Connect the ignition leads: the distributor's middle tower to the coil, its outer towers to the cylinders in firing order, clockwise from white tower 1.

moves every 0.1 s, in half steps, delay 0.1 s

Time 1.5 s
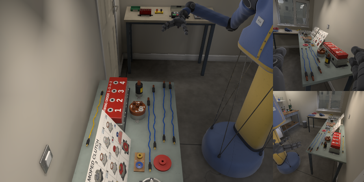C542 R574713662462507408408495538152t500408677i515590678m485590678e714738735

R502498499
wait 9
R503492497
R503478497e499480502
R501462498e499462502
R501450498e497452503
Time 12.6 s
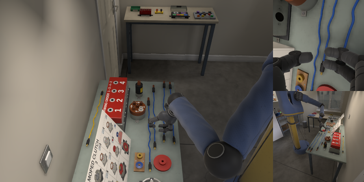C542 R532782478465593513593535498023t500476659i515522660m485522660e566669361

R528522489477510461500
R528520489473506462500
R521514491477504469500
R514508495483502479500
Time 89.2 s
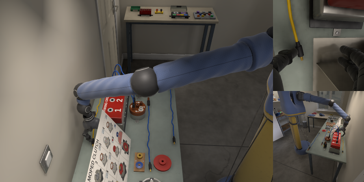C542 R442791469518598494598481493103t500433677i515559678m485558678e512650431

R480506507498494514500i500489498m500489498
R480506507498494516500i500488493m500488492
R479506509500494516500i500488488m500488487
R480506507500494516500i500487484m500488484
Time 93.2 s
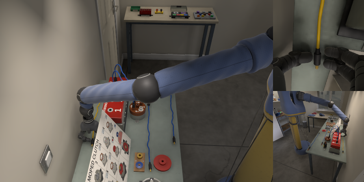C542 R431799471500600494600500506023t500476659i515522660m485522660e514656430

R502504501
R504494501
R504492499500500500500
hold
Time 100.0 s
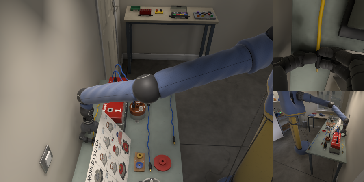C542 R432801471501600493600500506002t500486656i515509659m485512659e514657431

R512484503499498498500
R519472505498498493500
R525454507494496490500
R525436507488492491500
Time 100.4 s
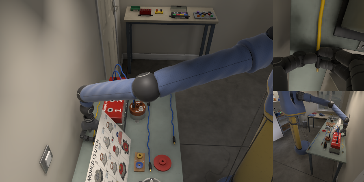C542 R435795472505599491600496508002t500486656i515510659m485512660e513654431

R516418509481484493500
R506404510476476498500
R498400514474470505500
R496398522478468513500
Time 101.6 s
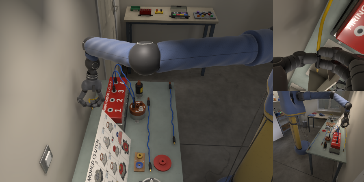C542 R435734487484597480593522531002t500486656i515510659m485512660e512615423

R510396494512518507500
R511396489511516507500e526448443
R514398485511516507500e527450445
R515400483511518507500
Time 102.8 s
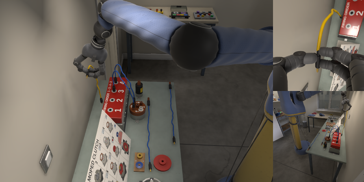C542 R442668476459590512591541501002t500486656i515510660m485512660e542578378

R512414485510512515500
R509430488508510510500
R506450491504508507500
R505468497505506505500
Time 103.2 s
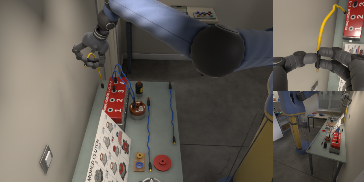C542 R444653473453586521587549496002t500486656i515510660m485512660e551576369

R505484497
hold
hold
hold
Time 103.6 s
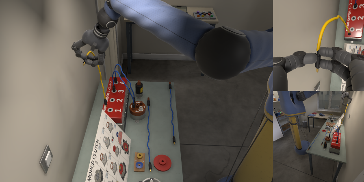C542 R444651473452585522587550496002t500486656i515510660m485512660e552576367

hold
hold
hold
hold
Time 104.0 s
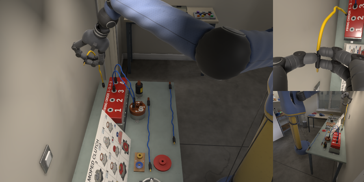C542 R444651473452585522587550496002t500486656i515510660m485512660e552576367

hold
hold
hold
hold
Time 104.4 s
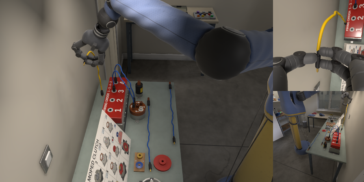C542 R444651473452585522587550496002t500486656i515510660m485512660e552576367

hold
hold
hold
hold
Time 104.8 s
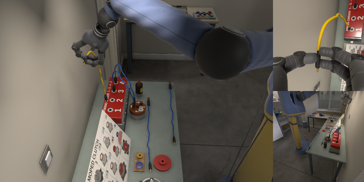C542 R444651473452585522587550496002t500486656i515510660m485512660e552576367

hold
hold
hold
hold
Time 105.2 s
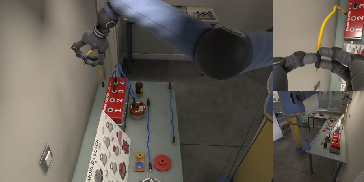C542 R444651473452585522587550496002t500486656i515510660m485512660e552576367

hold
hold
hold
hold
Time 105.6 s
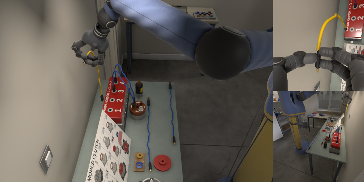C542 R444651473452585522587550496002t500486656i515510660m485512660e552576367

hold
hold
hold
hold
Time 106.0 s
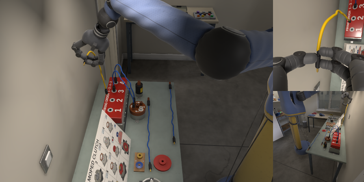C542 R444651473452585522587550496002t500486656i515510660m485512660e552576367

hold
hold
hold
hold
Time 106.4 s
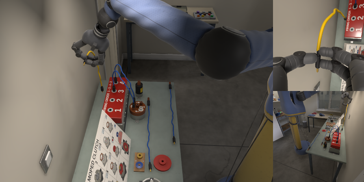C542 R444651473452585522587550496002t500486656i515510660m485512660e552576367

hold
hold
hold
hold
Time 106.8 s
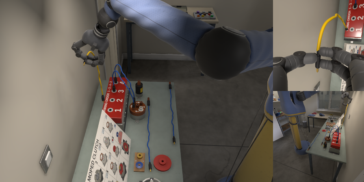C542 R444651473452585522587550496002t500486656i515510660m485512660e552576367

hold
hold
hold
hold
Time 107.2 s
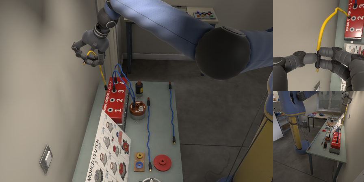C542 R444651473452585522587550496002t500486656i515510660m485512660e552576367

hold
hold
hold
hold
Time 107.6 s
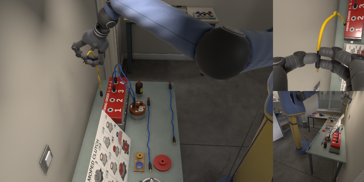C542 R444651473452585522587550496002t500486656i515510660m485512660e552576367

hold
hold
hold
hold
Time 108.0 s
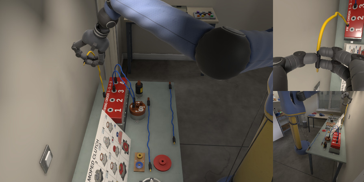C542 R444651473452585522587550496002t500486656i515510660m485512660e552576367

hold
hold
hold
B499501500
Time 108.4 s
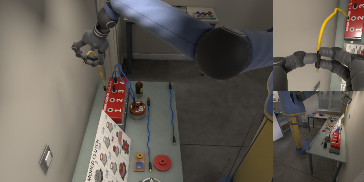C542 R444651473452585522587550496002t500486656i515510660m485512660e552576367

B494509500
B487520500
B484526500
B486523500
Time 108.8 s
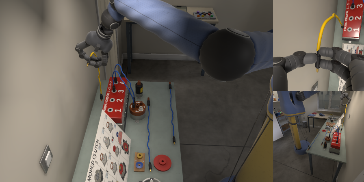C542 R452652472452585522587550496002t500486656i515510660m485512660e562576366

B492513500
hold
hold
hold
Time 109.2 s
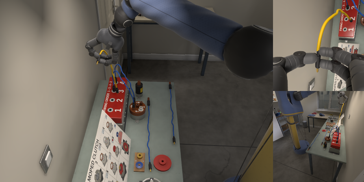C542 R456651472452585522587550496002t500486656i515510660m485512660e564577367

hold
hold
hold
hold
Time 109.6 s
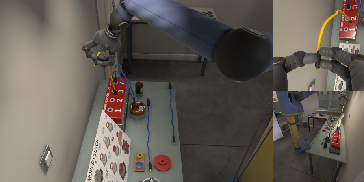C542 R457651472452585522587550496002t500486656i515510660m485512660e565576366

hold
hold
R499500502
hold
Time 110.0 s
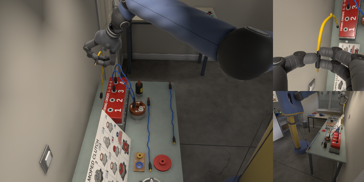C542 R456651472452585522587550496002t500486656i515510660m485512660e565576366

hold
hold
hold
R518496501
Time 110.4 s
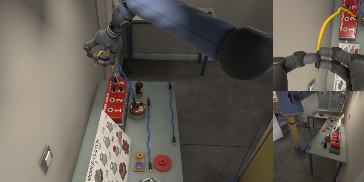C542 R457651472452585522587550496002t500486656i515510660m485512660e565576366

R535498501499500498500
R556496499497500497500
R579494500497500495500
R602492505496500493500
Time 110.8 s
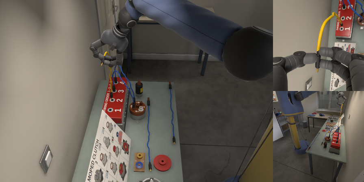C542 R468651471454586521588548495002t500486656i515510660m485512660e569574363

R618496509494502490500
R622500516496502491500
R620504524497502489500e515478500
R615506533499502487500
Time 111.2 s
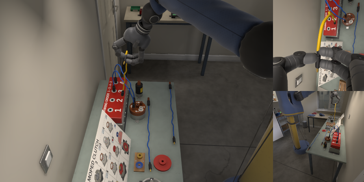C542 R494651474459589518590543493002t500486656i515510660m485512660e575568361

R615508543502504486500
R610512554504504485500
R601516562509504484500
R592522574513506483500e467526516
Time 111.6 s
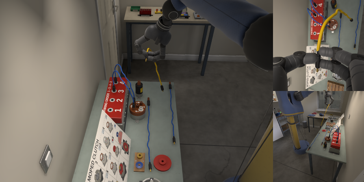C542 R518655485468592522594534492002t500486656i515510660m485512660e574567362

R581528584515506481500e456538519
R571534591519506482500e444558522
R559538597524506481500
R548544600527506483500
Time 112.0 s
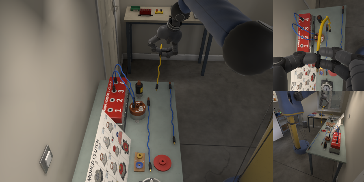C542 R533663505481592535597523492002t500486656i515510660m485512660e563577367

R541550602529506483500
R533556600531502484500
R528562597535500487500e456642511
R522566587536498489500e474634503
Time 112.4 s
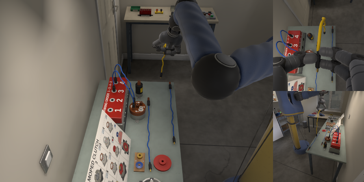C542 R540676527492583555599513494002t500486656i515510660m485512660e551603371

R519566576534494490500
R514568564533492494500
R508568554530490496500
R505568549528488497500
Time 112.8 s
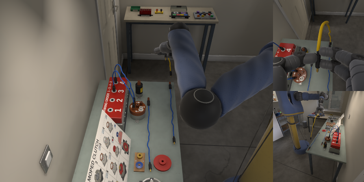C542 R543691542493569572600508502002t500486656i515510660m485512660e549635371

R504570540525484498500
R502574532523482500500e548660492
R499574527522480502500e551626489
R495574517522478502500e550588482
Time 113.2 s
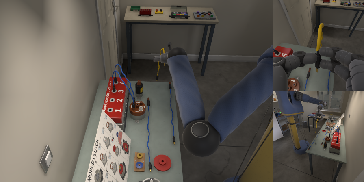C542 R542707550484556582599505516002t500486656i515510660m485512660e557666370

R489572503520476503500e557582480
R483574493518472503500e581620482
R480574488515470504500e605650489
R475572479515468506500e623652496
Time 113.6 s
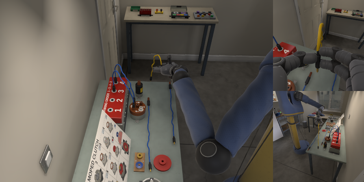C542 R538722549467544583594504535002t500486656i515510660m485512660e574689366

R468572473515464506500
R465568468515462506500
R460564464514460508500
R456562463514458508500
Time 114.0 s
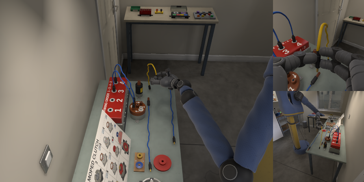C542 R529737542444533576581502559002t500486656i515510660m485512660e604719368

R452558464514456510500e627612561
R451552466513456512500e610602575
R451550468513456512500
R451548472513454514500
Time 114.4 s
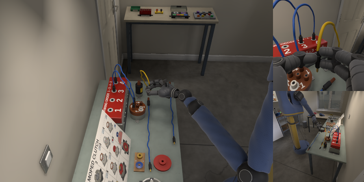C542 R517748534421522558559500581002t500486656i515510660m485512660e628740382

R452544477510454515500
R453544481508452517500
R454542488504450516500
R456538492500450515500e525560662
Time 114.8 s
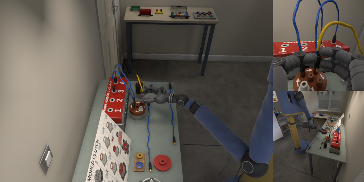C542 R505757529405509530530499596002t500486656i515510660m485512660e641757409

R468532497499458512500e512542640
R480522499499468510500e504526609
R490510497498480506500e500514568
hold
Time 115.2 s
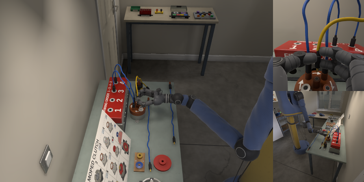C542 R499762528400502507507501600003t500486656i515510660m485513660e643762429

R502496501
hold
hold
Rt500521487i500479487m500479488
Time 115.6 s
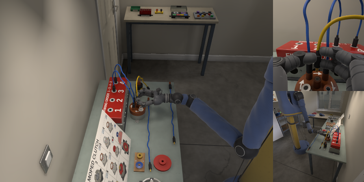C542 R499762528400502506506501600004t500485657i515511661m485513661e643763431

R501498502
R499498502
hold
hold
